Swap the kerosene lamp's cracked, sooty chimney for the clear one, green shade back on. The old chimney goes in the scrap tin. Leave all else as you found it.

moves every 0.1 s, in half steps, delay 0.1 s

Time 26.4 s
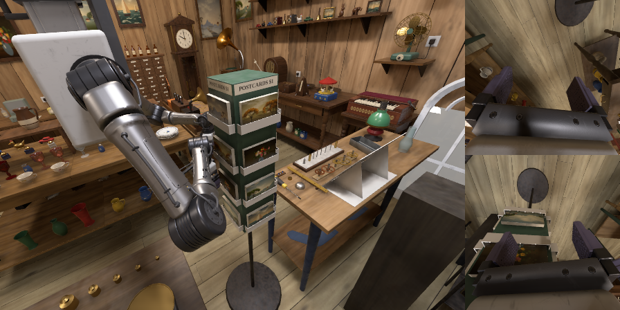C531 R465625407500600506425496567094e475582323 L461634495501600499492499400094e384586524

hold
B499500502
B497500507
B494500515
B491500523
B487500530
B483501538
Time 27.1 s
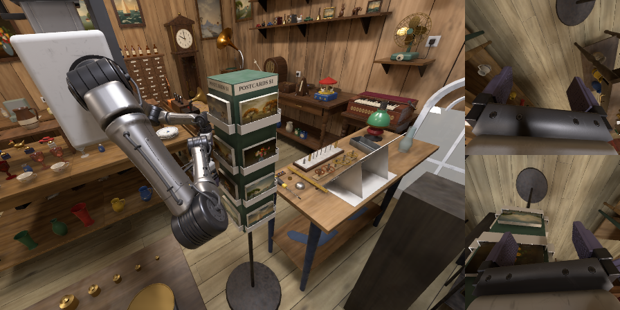C531 R464625408500600506423496564094e476582325 L456634496501600499496499400094e378586522

B480501545
B477502552
B474503557
B470505563
B467507568
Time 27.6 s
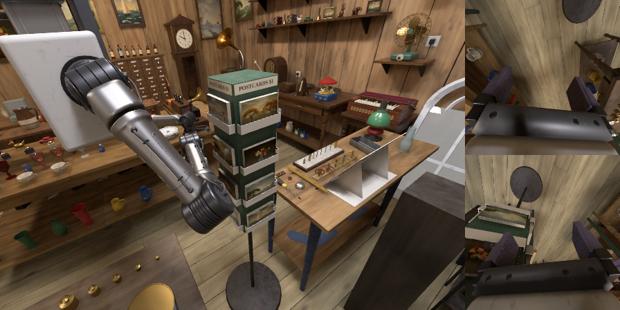C531 R454625416499600505414496550094e479582336 L432634502501600499512499401094e351586514

B464509573
B462511578
B461515581
B460518584
B459521586
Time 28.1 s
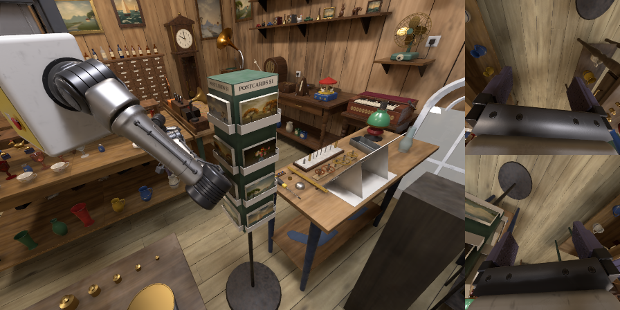C531 R431625426498600505403496526094e477582355 L388634503501600499538499408094e306586494

B458524588
B459527589
B461530589
B464532588
B467533587
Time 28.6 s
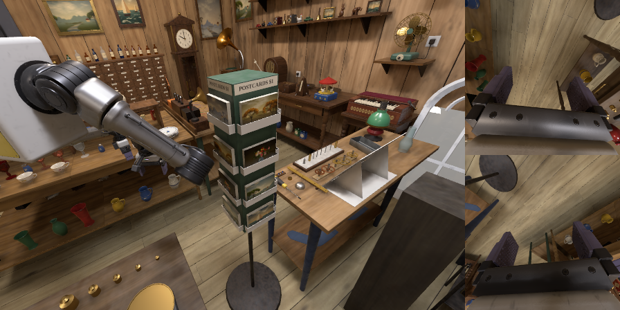C531 R396625434496600504400496494094e462582381 L331634493501600500565499424094e256586460

B470534586
B473534583
B476534580
B480533576
B484532572
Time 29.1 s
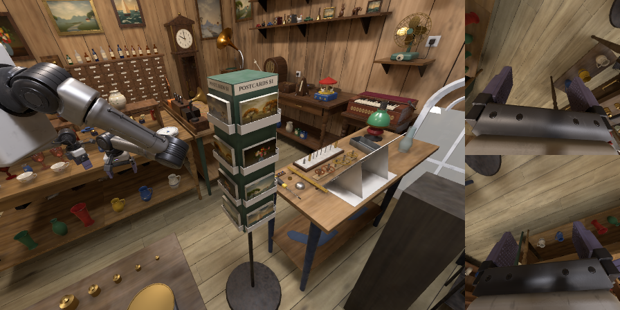C531 R355625437495600502407496462094e431582411 L274634472501600500586499449094e211586412

B487529567
B489527561
B491524555
B494521549
B496518542
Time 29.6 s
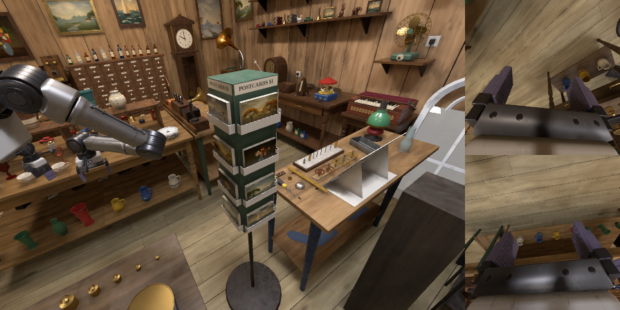C531 R328625436495600501417496444094e411582424 L241634454501600500595499468094e194586386

B497515535
B497512527
B498508520
B500505512
hold
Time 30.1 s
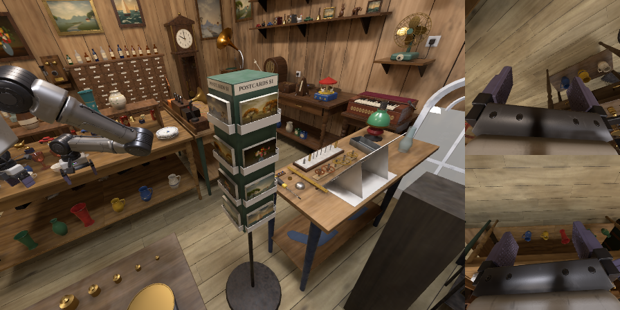C531 R312625434494600501424496435094e397582433 L224634442501600501598499479094e186586369

B500497501
B500492501
B502486501
B503481501
B503475502
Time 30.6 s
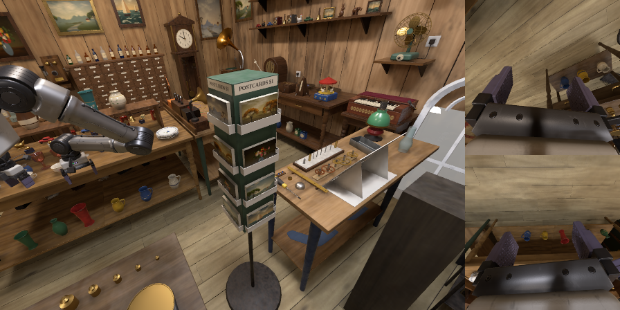C531 R314625436494600501425496434094e398582435 L225634442501600500598499480094e188586370

B503469503
B504464503
B505459503
B506455503
B506450504
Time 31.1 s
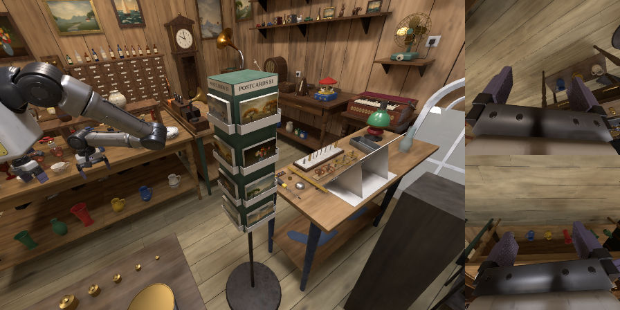C531 R327625444494600501426496433094e411582444 L239634450501600501598499481094e202586377

B506446504
B506442504
B506438504
B506435505
B507432505
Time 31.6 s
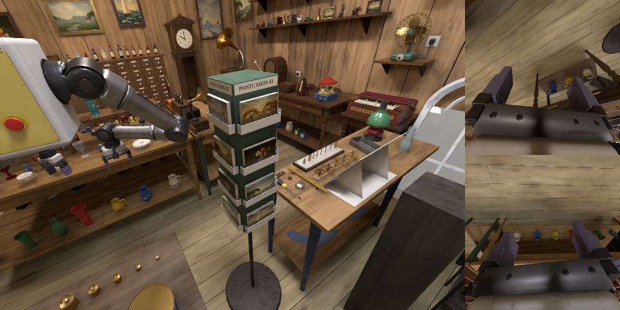C531 R350625459494600501426496432094e435582460 L262634463501600501598499483094e226586390

B507429505
B507426505
B507425506
B506424506
B506422506
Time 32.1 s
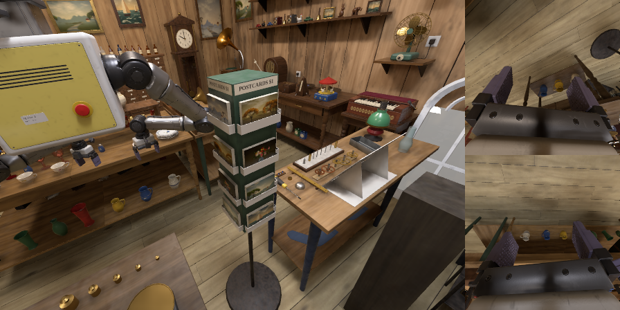C531 R381625478495600500428496431094e465582481 L293634481501600501599499484094e258586407

B506421505
B506421506
B505422506
B505422506
B505423505
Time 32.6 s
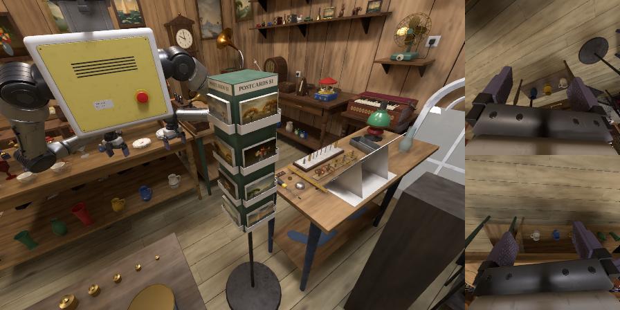C531 R414625499494600500429496429094e498582503 L326634500501600501599499486094e293586425

B504424505
B503427505
B503429505
B503431505
B503434505
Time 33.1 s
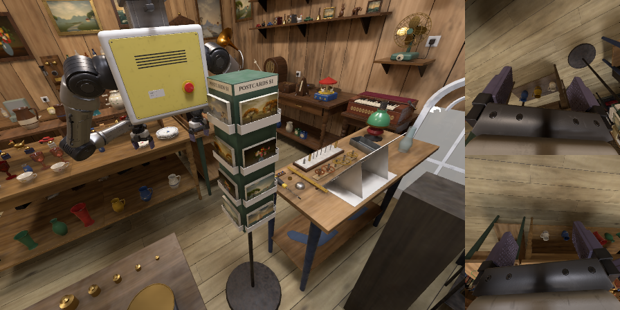C531 R446625518494600500431496428094e530582524 L358634518501600501599499488094e326586442

B503438505
B502442504
B501446504
B501449504
B501454504
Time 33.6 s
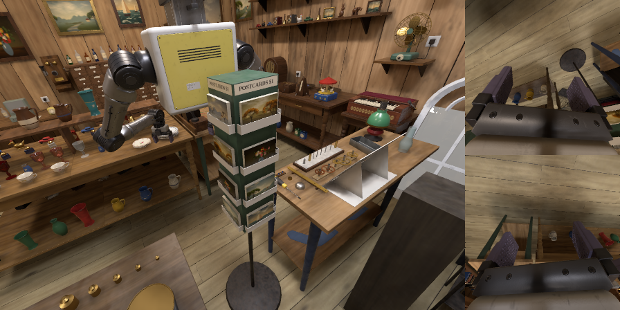C531 R472625535494600500432496427094e556582542 L384634532501600501599499490094e353586456

B501459503
B501464502
B501469502
B500475502
B500481502
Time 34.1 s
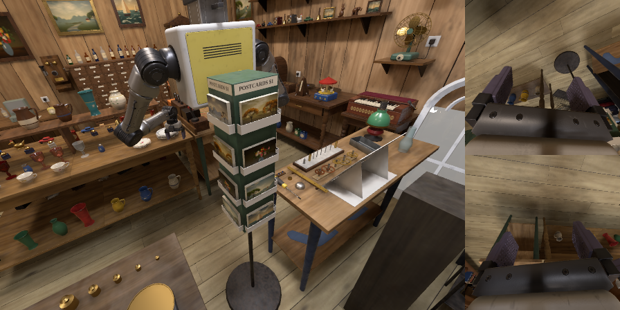C531 R489625545494600500433496426094e573582553 L401634542501600501600499491094e371586466

B500486501
B500491500
hold
B500498496
B500496490
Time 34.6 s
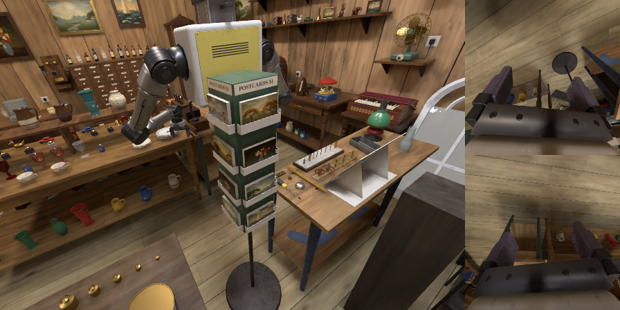C531 R495625548494600500433496426094e578582557 L406634545501600501600499491094e377586469

B500493483
B501490476
B501486470
B501483464
B501480458
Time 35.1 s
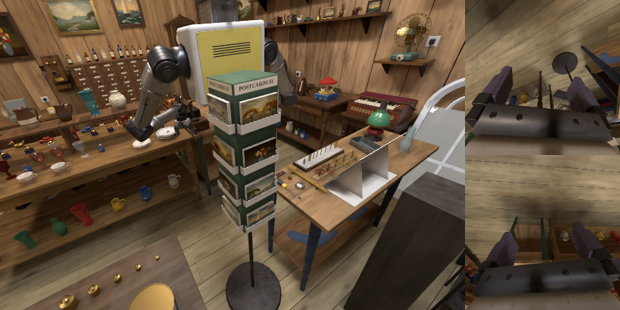C531 R502625550494600500428496431094e587582553 L414634553501600501599499485094e380586478

B502477451
B504474446
B505470441
B507467436
B510464431
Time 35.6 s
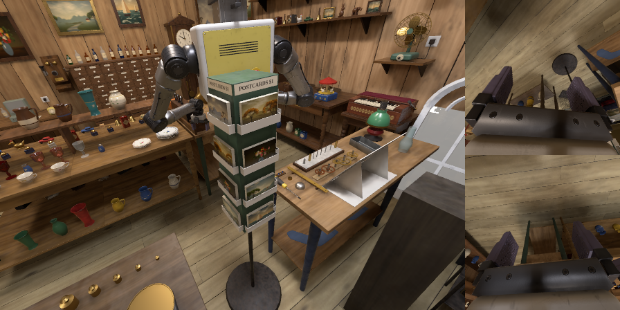C531 R527625554494600501417496445094e610582541 L440634572501600501595499467094e393586504

B512461427
B515458423
B519457420
B522456417
B525455414
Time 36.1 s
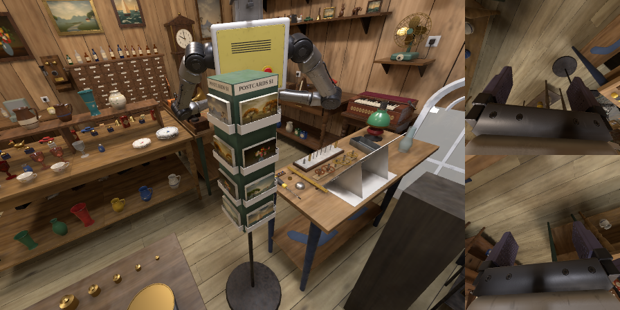C531 R564625555495600503405496468094e641582522 L486634596501600500583499444094e422586543

B530454412
B534455411
B537457411
B539459410
B542462410
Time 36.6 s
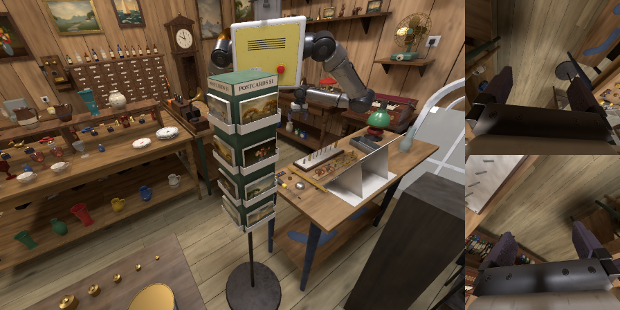C531 R607625554496600504400496499094e670582498 L544634616501600500561499421094e468586586

B544465410
B545468412
B546472413
B546477415
B545481418
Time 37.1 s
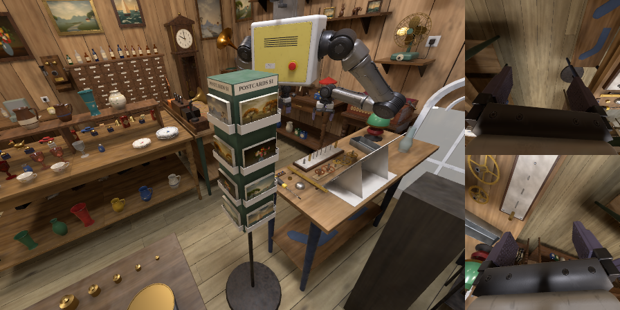C531 R644625546498600505405496531094e686582474 L605634625501600499533499406094e522586621

B543484421
B541487424
B538490428
B535493433
B532496437
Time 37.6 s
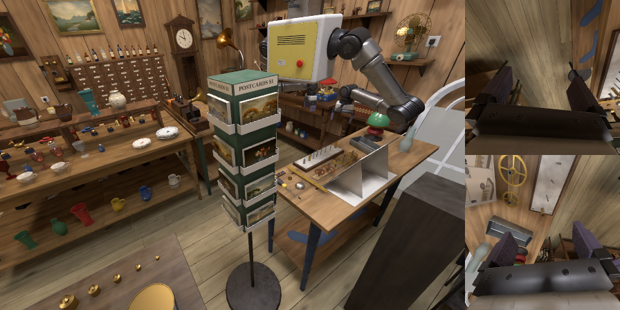C531 R669625537499600506417496556094e689582455 L653634624501600499506499400094e573586642

B529498442
B525499447
B522500453
B519500459
B511500466
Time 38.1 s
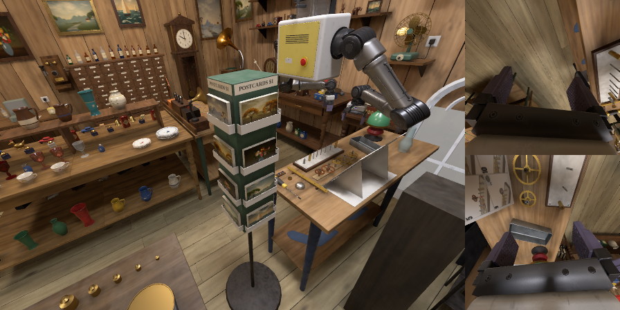C531 R681625529500600506430496571094e685582445 L683634617501600499486499401094e608586651

B503501472
B499501478
B499500484
B500499491
hold
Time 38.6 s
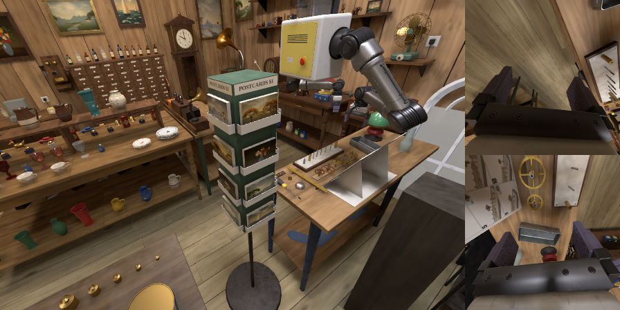C531 R682625523501600506437496578094e678582439 L692634610500600499476499403094e621586651

hold
hold
hold
hold
hold
